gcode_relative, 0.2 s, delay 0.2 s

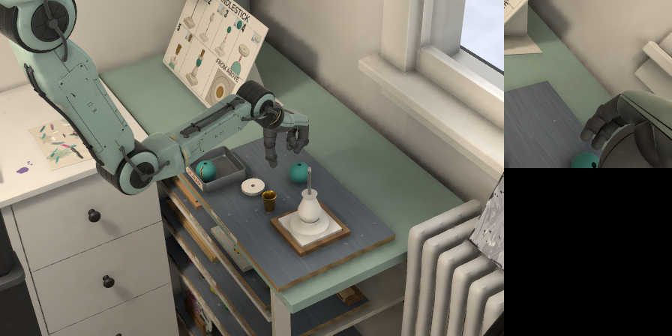R 643 169 105, -1 0 -100, 93 36 -1, 59, tips 20 17 149, 31 95 150, 8 95 150, -13 48 80. Camera -182 -1265 1356, 36 70 -62, 87 -49 -5

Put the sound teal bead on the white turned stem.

G91 G1 X5.5 Y-3.3 Z-0.7 A0.0 B-0.1 C-1.0 S58.8
